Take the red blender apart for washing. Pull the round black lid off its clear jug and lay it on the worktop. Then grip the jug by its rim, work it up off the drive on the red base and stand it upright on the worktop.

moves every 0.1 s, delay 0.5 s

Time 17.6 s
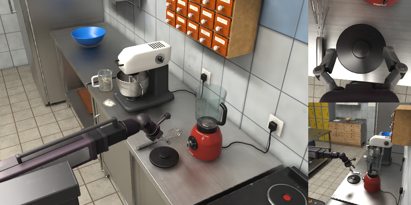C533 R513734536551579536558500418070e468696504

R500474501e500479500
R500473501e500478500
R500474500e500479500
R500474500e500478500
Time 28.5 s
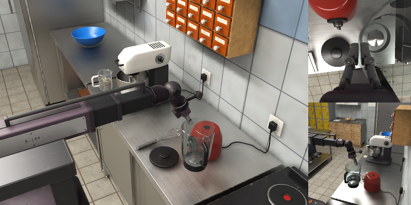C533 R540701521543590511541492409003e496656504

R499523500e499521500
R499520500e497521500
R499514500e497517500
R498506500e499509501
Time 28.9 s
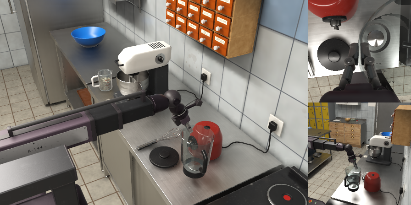C533 R540711521542590511541492409003e496666504

Re500503501
hold
hold
R500499500498500499529
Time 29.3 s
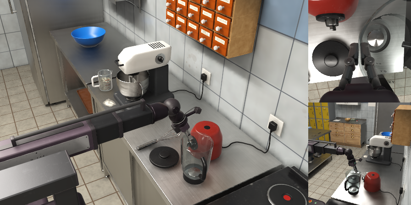C533 R540721521544589511541491409003e496676504

R500501500500500500500
R499501500500500500500
hold
hold
hold
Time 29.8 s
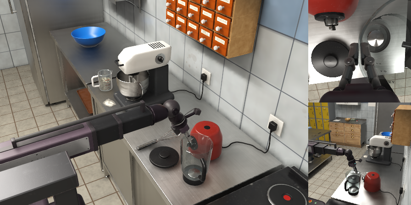C533 R540722521543589511541491409003e496678504

R500500500500500500507
R500498500501500498500
R498496500503499496519
R497493500506498493500
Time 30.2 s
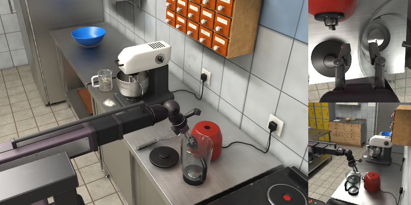C533 R540722521544589511541491409035e496678504

R496489500509498491518
R492486500510497489500
R486484501511496488512
R473486505509495490500
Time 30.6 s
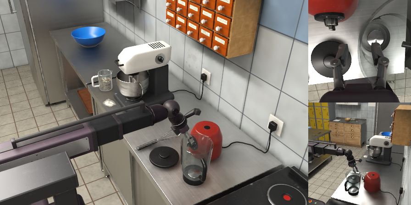C533 R540722521545589512541491409040e495678504

R458491510505494494500
R450496512502493497500
R448499512501493499500
R452500511500494500500
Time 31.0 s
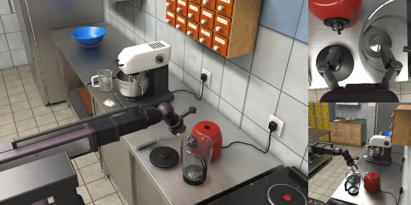C533 R538717521555580524544497410067e488678498

R457500510500495500500
R466500509500495500500
R475500506
R486500503500498501500
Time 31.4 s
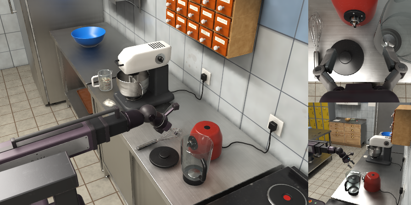C533 R521713524560572536551500414070e470678494

R494500502
R499500501
hold
hold
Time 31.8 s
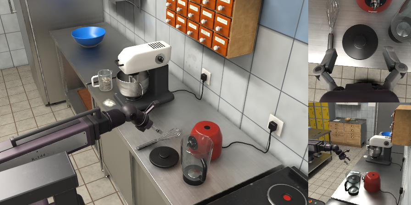C533 R502713529557571540558500419070e453678494

hold
hold
hold
hold
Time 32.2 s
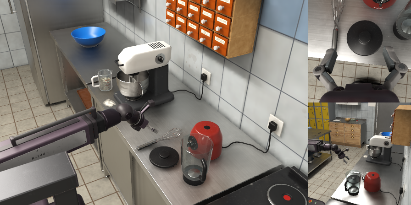C533 R498713529556572541559500420070e450678495

hold
hold
hold
hold
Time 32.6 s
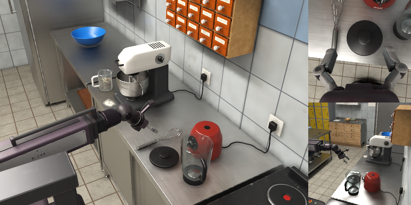C533 R498713529556572541560500420070e450678494

hold
hold
hold
hold
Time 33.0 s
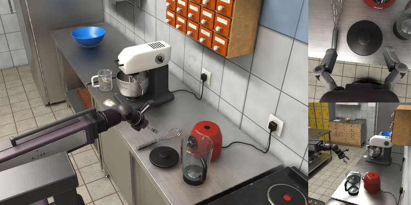C533 R498713529556572541560500420070e450678494

done
